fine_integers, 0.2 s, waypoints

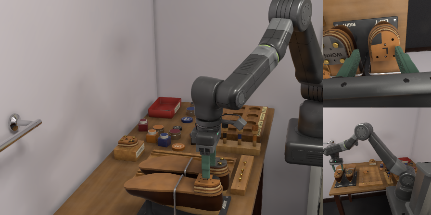R 358 563 187, 0 -1 -100, 0 100 -1, 64. Base. Camera 128 1652 783, 30 -89 -35, -95 -30 -4
35835,56338,18712,-44,-31377,113,6432,0,0,0

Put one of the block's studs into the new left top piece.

34837,50667,19903,-53,-31372,127,6432,-5,0,0
